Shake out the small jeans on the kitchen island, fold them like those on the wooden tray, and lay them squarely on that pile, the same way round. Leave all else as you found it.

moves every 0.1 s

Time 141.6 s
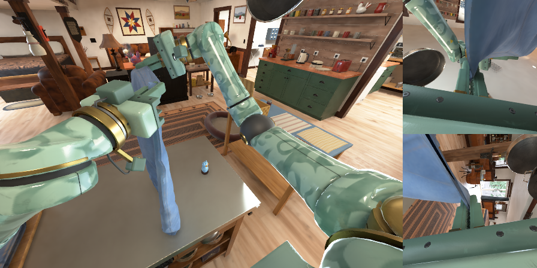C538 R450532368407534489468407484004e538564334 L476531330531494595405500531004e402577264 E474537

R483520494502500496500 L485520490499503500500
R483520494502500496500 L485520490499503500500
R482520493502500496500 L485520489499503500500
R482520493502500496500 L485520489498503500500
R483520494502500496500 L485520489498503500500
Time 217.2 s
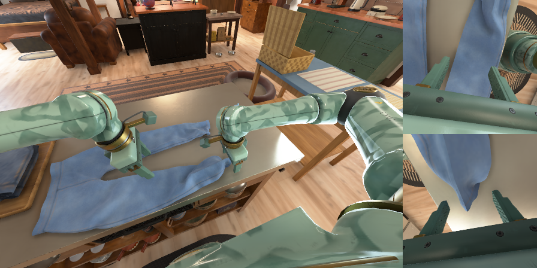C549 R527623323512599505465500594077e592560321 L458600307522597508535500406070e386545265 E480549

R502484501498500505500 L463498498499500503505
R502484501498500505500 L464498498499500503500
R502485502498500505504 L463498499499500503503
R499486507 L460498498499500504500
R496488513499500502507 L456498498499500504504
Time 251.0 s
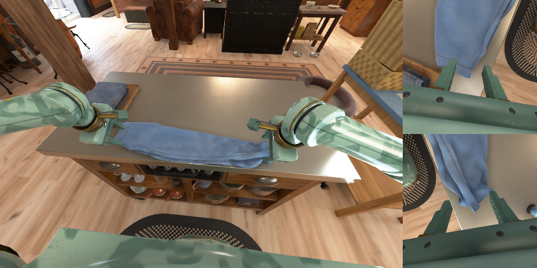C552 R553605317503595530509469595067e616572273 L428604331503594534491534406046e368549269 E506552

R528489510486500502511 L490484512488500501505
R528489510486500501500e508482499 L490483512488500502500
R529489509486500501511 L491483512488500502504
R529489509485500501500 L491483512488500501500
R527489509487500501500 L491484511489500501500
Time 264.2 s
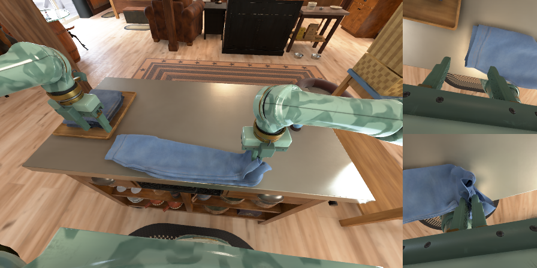C552 R542607308512599499599488491008e606553289 L412597331500600500600500490067e369543273 E506552

R484494502500500495500
R484494502499500495500
R484493502499500495500e477487514
R484493502500500495500
R484494502500500495500
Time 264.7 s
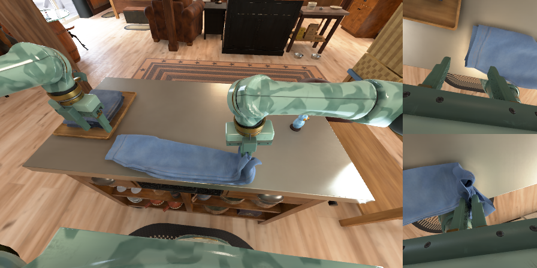C552 R534603310521598498597479491008e594547297 L412598331500600500600500490067e369543273 E506552

R485495502499500495500
R490496501
R497499500500500499500
hold
hold
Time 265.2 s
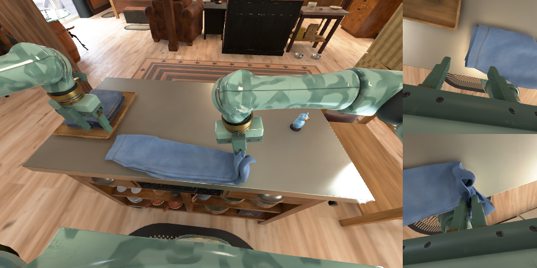C552 R530601310526597497596474491008e587543300 L412598331500600500600500490067e369543273 E506552

hold
hold
B500503500
R500501499 B500511500
B500523500
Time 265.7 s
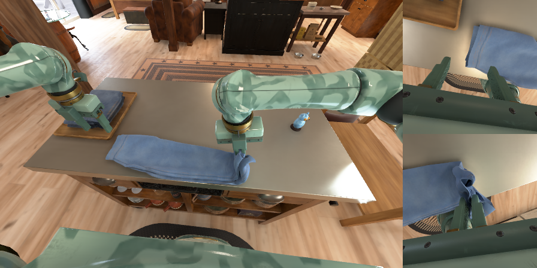C552 R529601310525597498596474491008e586543300 L412597331500600500600500491067e368543273 E506552

B500531500
B500533500
B500526500
B500514500
hold
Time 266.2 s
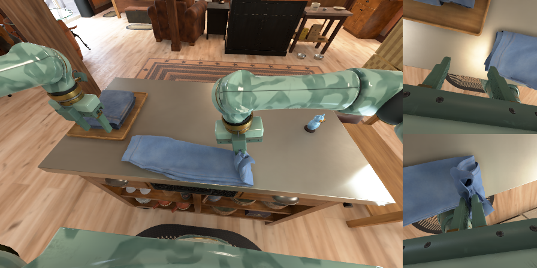C552 R530601310526597497596474491008e589543300 L412598331500600500600500490067e371543273 E506552

hold
hold
hold
hold
hold
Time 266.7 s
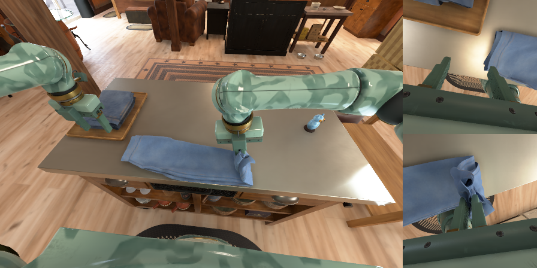C552 R530601310526597498596474491008e588543300 L412598331500600500600500490067e370543273 E506552

hold
R496505500500500495500
R491509500499500490500
R489510499499500488500
R490510499499500488500
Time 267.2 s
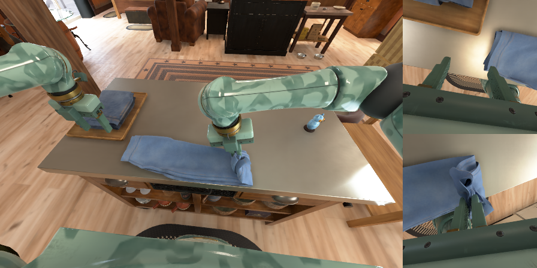C552 R527603310534594497593466491008e578541303 L412598331500600500600500491067e369543273 E506552

R490510499498500488500
R490510500499500488500
R490509500499500489500
R490510499499500489500
R490511499499500490500
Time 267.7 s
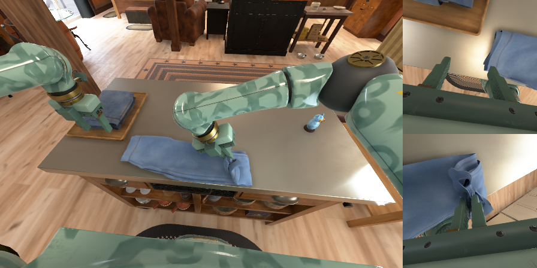C552 R522608310555583495583444492008e560539305 L412598331500600500600500490067e369543273 E506552

R491512500499499491500e472506499
R492513500499500492500
R493514500499500493500
R493513499500500493500
R492513499500500493500
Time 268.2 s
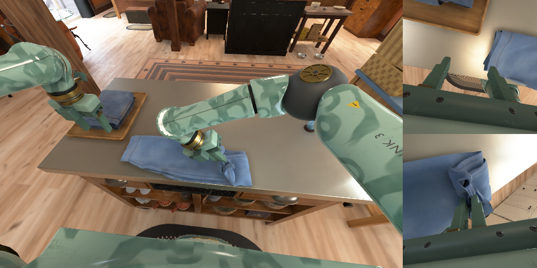C552 R518614311566575493574434493008e546544304 L412597331500600500600500490067e369543273 E506552

R492513500499500492500
R493512500499499493500
R496508499500499496500
hold
R500501500500500500500
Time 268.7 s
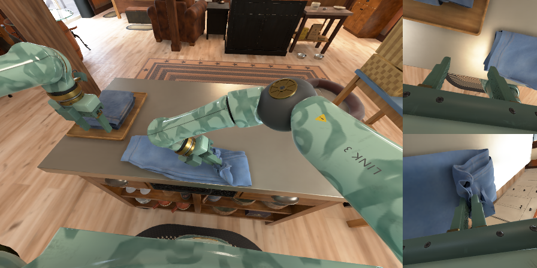C552 R515619310574567494567426494007e537547302 L412597331500600500600500490067e369543273 E506552

hold
hold
hold
R500500500500500500510
R501499500500500500519
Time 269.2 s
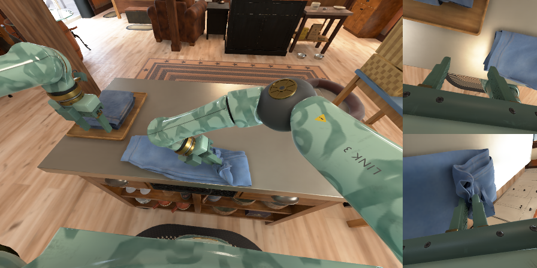C552 R514619310574567493567426494010e536547301 L412597331500600500600500490067e369543273 E506552

R501498500
R500498499
hold
hold
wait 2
B500501500
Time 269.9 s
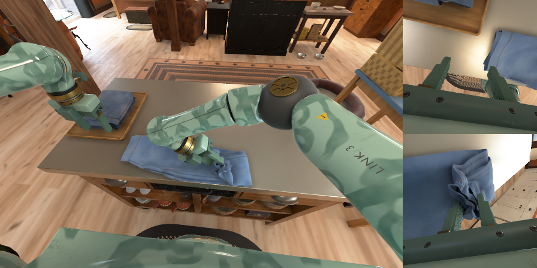C552 R514617310574567493567426494026e536546302 L412597331500600500600500490067e369543273 E506552

B500503500
B500505500
B500507500
R500501500 B500508500
B500508500
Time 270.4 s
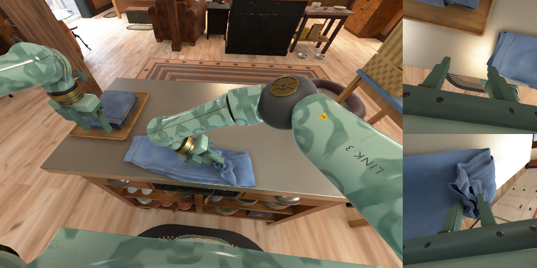C552 R515617310574567493567426494026e537546302 L412597331500600500600500490067e370543273 E506552

B500509500
B500510500
B500511500
B500511500
B500511500
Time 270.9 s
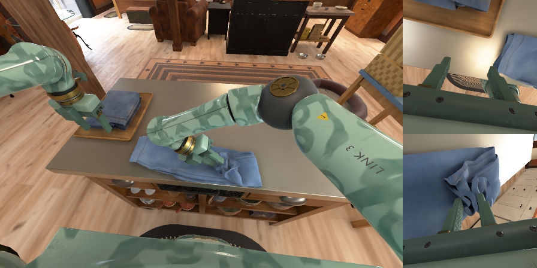C552 R515617310574567493567426494026e537546302 L412597331500600500600500490067e370543273 E506552

B500510500
B500509500
B500508500
B500508500
B500507500
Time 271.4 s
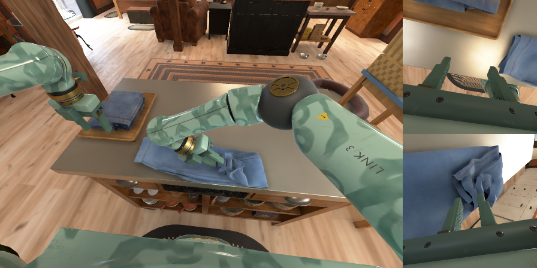C552 R514617310574567493567426494026e537546302 L412597331500600500600500490067e370543273 E506552

B500505500
B500503500
hold
B500503500
B500506500
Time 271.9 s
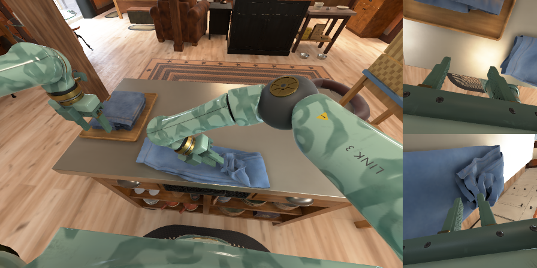C552 R514617310574567493567426494026e536546302 L412597331500600500600500490067e369543273 E506552

B500507500
hold
hold
hold
R502493500501500506500
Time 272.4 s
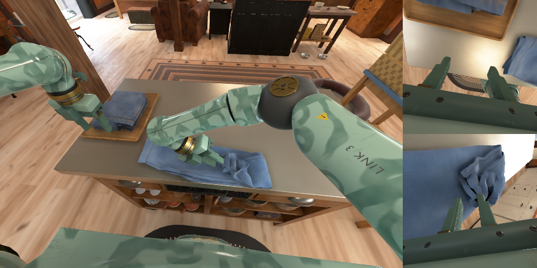C552 R514617310573568493567426494026e536546302 L412597331500600500600500491067e369543273 E506552

R500485500501500511500
R501481500501500514500
R502481499501500515500
R502480500502501515500
R504481500502501513500e536488502
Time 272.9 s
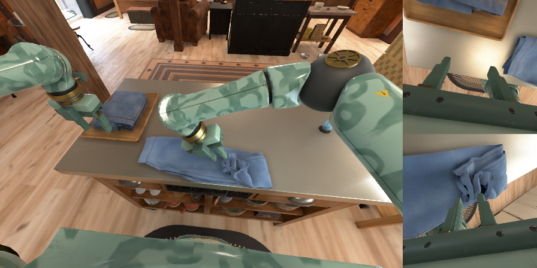C552 R515607311553584495584446492026e553539305 L412597331500600500600500490067e369543273 E506552

R516485499501500512500e543494501
R529491497501500511503
R537494496501500510500
R539493496501500510500
R538493496501500510500e559502483
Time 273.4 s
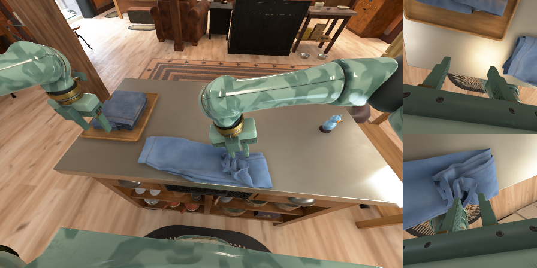C552 R531601309535594497593465491029e580538302 L412597331500600500600500490067e369543273 E506552

R537493496501500509500e556504479
R537493497501500509500e554504475
R538493497500501509500e552505471
R538493497501501509503
R538493496501500509500
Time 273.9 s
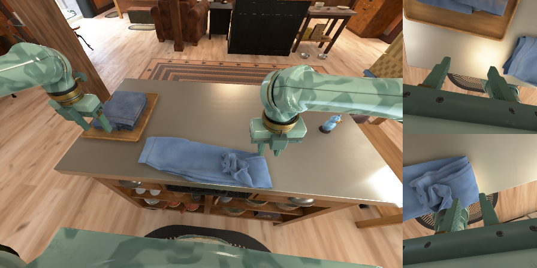C552 R551597308518598499598482490032e608543288 L412598331500600500600500490067e369543273 E506552

R537493496501500510500
R537492497501500510500
R537492497501500509500
R535493497501500508500
R521496497500500505500
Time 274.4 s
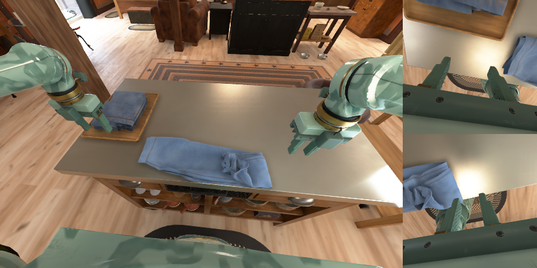C552 R569593306501600500600499490032e628545266 L412598331500600500600500490067e369543273 E506552

R508499499500500502500
hold
hold
hold
hold
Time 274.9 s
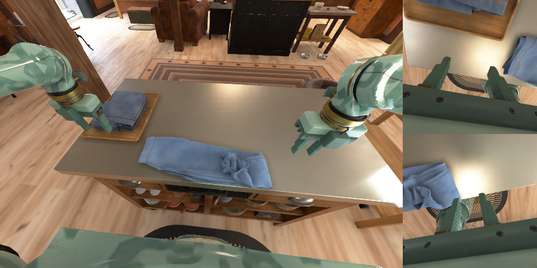C552 R570593306500600500600500491032e629545263 L412598331500600500600500490067e369543273 E506552

R497504499500493500506
R493506500500485500512
R492507500500482500500
R492507500500482500505
R492507500500482500500e497508506
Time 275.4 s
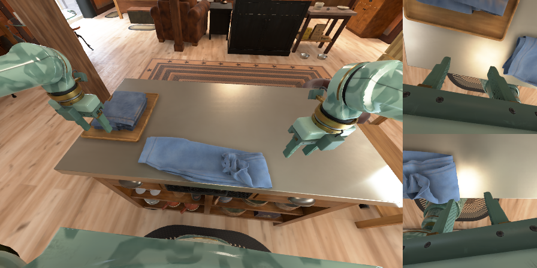C552 R567595306500600500599500517049e628548266 L412598331500600500600500490067e369543273 E506552

R493507500501482500506
R492507500500482500500
R492507500500483500505
R492507500500483500500
R493507499501482500506
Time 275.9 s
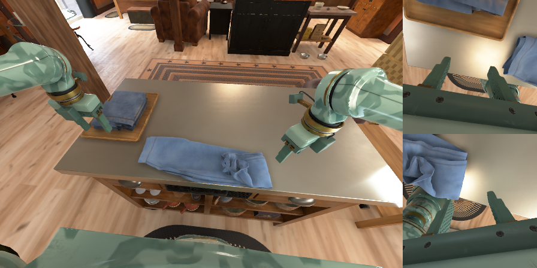C552 R563598306500600500589500545060e625552269 L412597331500600500600500490067e369543273 E506552

R493507499501482500500
R492507500500483500505
R492507500500482500500
R493507500500482500506
R493507500500482500500
